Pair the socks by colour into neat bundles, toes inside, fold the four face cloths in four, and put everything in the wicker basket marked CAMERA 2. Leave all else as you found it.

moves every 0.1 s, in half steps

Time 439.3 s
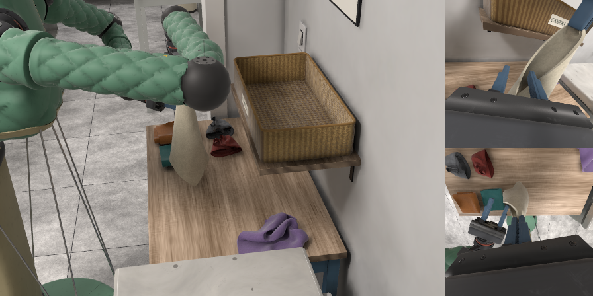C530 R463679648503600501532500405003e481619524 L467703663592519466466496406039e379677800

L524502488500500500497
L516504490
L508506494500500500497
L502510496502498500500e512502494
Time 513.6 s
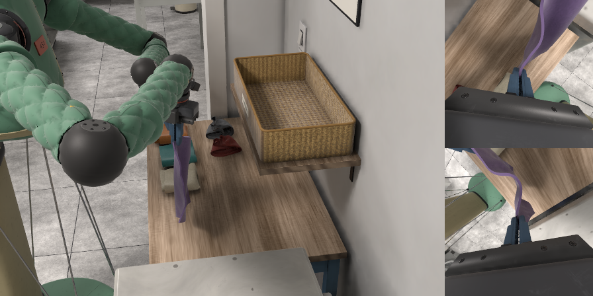C530 R460690580493600504595508469004e433619458 L457708621538587467416517448003e426686762

R486514482506480494500e472500480 L484492494512520512500
R486516480506480494500 L484492494512518514500
R486516480508480496500 L482490494514518514500
R486518480508482496500 L482492494514518512500
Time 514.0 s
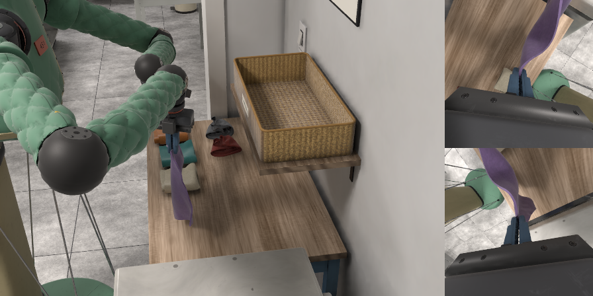C530 R458694575495599509598506483004e425620452 L454706620525592472409513461003e433681759

R486518480506482496500 L482492490512520512500
R486518480506480496500 L482492492512518512500
R486518480506480494500 L482492492514518512500
R484520480506482494500 L482492492514518514500
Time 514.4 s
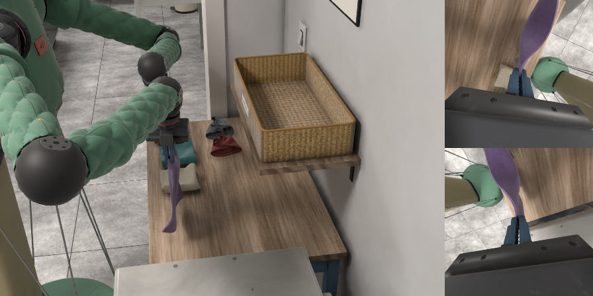C530 R455699570497599513600503497004e417621448 L451705617513597478403508476003e439677753

R484520480506482496500 L480494490512518514500
R484520482508482496500 L480494492512518512500
R486516486506484496500 L484494494510516510500
R490510490504488496500 L488496496508510508500
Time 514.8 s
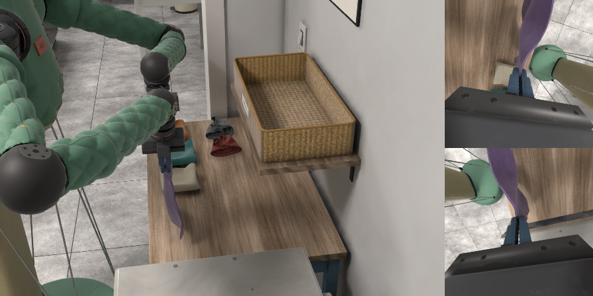C530 R453703567498599517600501510004e409622444 L448705615503599485401501487003e445674748

R494504496 L492498498504506504500
hold
hold
hold
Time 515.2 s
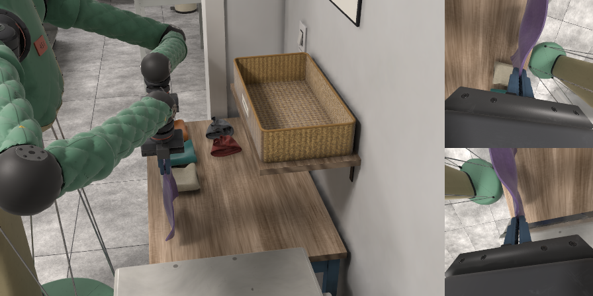C530 R452704566498598518599500511004e407622443 L447705615501599486401500489003e446674746

hold
hold
hold
hold
